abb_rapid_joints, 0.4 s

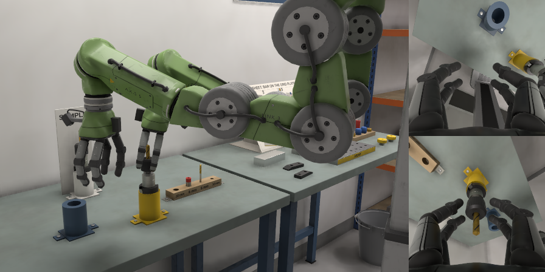R joints -29 1 64 53 50 -134 -43, 530 53 1024, 19 11 -98, -52 85 0, 47, tips 18 -32 147, 18 31 147, -18 31 146, -18 -32 146. L joints 6 -11 96 27 122 146 -144, 516 241 1046, 0 0 -100, 18 -98 0, 57, tips 18 37 147, 18 -37 146, -18 -36 146, -18 36 146. Torso joints 777. Base. Camera -98 909 1362, 46 -85 -25, -88 -47 1
T_ROB_R: MoveAbsJ [-29.0,1.4,64.2,52.5,49.8,-133.7,-43.0], vmax, fine, tool0;
T_ROB_R: g_MoveTo 47.2;
T_ROB_R: Set_thumb [18.4,-31.8,146.7];
T_ROB_R: Set_index [18.4,31.4,146.6];
T_ROB_R: Set_middle [-18.4,31.0,146.4];
T_ROB_R: Set_ring [-18.4,-31.5,146.2];
T_ROB_L: MoveAbsJ [5.6,-11.1,95.7,27.2,121.6,145.6,-143.6], vmax, fine, tool0;
T_ROB_L: g_MoveTo 57.4;
T_ROB_L: Set_thumb [18.1,36.6,146.6];
T_ROB_L: Set_index [18.4,-36.8,146.5];
T_ROB_L: Set_middle [-18.4,-36.4,146.4];
T_ROB_L: Set_ring [-18.4,36.3,146.3];
Set_torso [777.1];
Set_base [0.0,0.0,0.0];

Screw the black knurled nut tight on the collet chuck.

T_ROB_R: MoveAbsJ [-29.3,13.5,63.6,34.3,56.6,-143.9,-36.1], vmax, fine, tool0;
T_ROB_R: Set_thumb [18.4,-31.1,146.6];
T_ROB_R: Set_index [18.4,31.8,146.5];
T_ROB_R: Set_ring [-18.4,-31.8,146.2];
T_ROB_L: MoveAbsJ [5.6,-11.3,96.0,27.2,121.6,145.7,-143.7], vmax, fine, tool0;
T_ROB_L: g_MoveTo 57.9;
T_ROB_L: Set_thumb [18.0,36.8,146.6];
T_ROB_L: Set_index [18.4,-37.2,146.5];
T_ROB_L: Set_middle [-18.4,-36.7,146.4];
T_ROB_L: Set_ring [-18.4,36.4,146.3];
Set_base [0.1,-0.1,0.0];
